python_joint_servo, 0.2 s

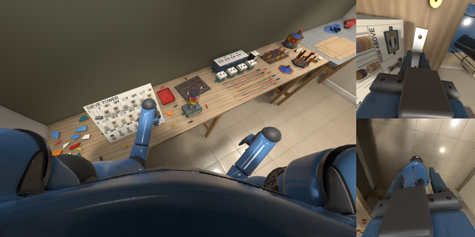R joints 40 -5 119 0 -113 0, 316 -415 99, 0 0 -100, -65 -76 0, 69. L joints -5 6 102 0 -108 -60, 470 182 81, 1 1 -100, -91 -42 -1, 23. Torso joints 772. Base. Camera 95 4 840, 48 2 -87, 5 -100 0
right.servo_j([0.701, -0.093, 2.069, -0.002, -1.977, -0.001])
right.gripper.move(0.069)
left.servo_j([-0.090, 0.110, 1.782, -0.007, -1.886, -1.054])
left.gripper.move(0.023)
torso.move(0.772)
base.move(0.000, 0.000, 0.000)

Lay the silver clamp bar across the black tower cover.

right.servo_j([0.702, -0.094, 2.070, -0.002, -1.977, -0.002])
left.servo_j([-0.157, 0.258, 1.692, -0.002, -1.943, -0.974])
left.gripper.move(0.000)
